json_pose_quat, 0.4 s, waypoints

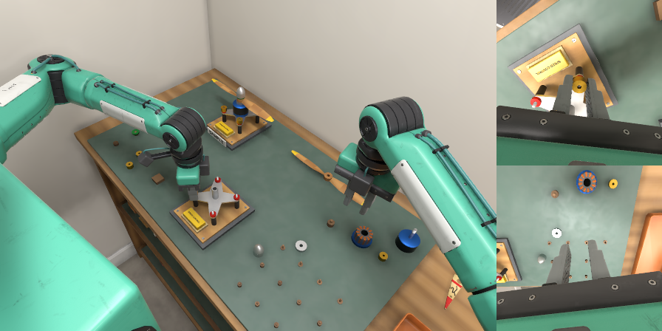R 563 -238 215, -1 0 -100, -2 -100 0, 25. L 450 115 87, 0 0 -100, 76 66 0, 19. Base. Camera 109 -305 769, 54 40 -74, 61 -79 1
{"right": {"position": [0.563, -0.238, 0.215], "rotation": [0.001, 1.000, -0.012, -0.003], "gripper": 0.025}, "left": {"position": [0.450, 0.115, 0.087], "rotation": [0.001, -0.415, -0.910, 0.000], "gripper": 0.019}, "base": [0.000, 0.000, 0.000]}

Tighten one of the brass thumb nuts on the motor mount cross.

{"right": {"position": [0.563, -0.238, 0.216], "rotation": [0.002, 1.000, -0.012, -0.002]}, "left": {"position": [0.449, 0.116, 0.087], "rotation": [0.001, -0.776, -0.631, 0.000], "gripper": 0.000}}
